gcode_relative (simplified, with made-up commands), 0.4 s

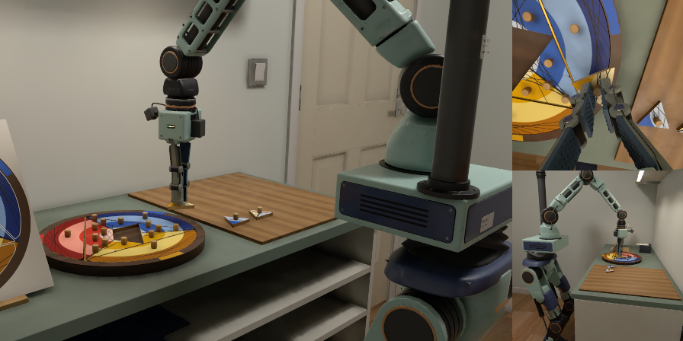R 500 169 88, 0 1 -100, 45 -89 0, 10. Base. Camera -410 918 410, 66 -72 -22, -73 -68 4

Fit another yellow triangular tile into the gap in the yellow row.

G91 G1 X-8.2 Y49.2 Z-0.1 A-0.3 B0.0 C31.8 S6.5
